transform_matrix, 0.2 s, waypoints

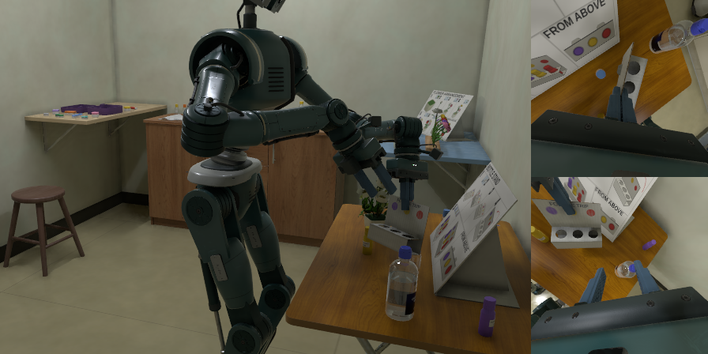R 445 -232 277, 56 21 -80, 74 -56 37, 50. L 498 -47 190, 10 -33 -94, -68 -71 18, 1. Base. Camera 542 -1323 576, -32 92 -25, 94 33 2
right matrix: 0.377 0.740 0.557 0.445 0.800 -0.563 0.206 -0.232 0.467 0.368 -0.804 0.277; gripper: 0.050
left matrix: 0.726 -0.681 0.096 0.498 -0.621 -0.709 -0.334 -0.047 0.296 0.183 -0.938 0.190; gripper: 0.001
base: 0.000 0.000 0.000

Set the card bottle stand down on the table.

right matrix: 0.631 0.633 0.448 0.425 0.614 -0.761 0.210 -0.267 0.474 0.143 -0.869 0.252
left matrix: 0.511 -0.854 0.098 0.491 -0.810 -0.516 -0.279 -0.072 0.289 0.063 -0.955 0.159; gripper: 0.000
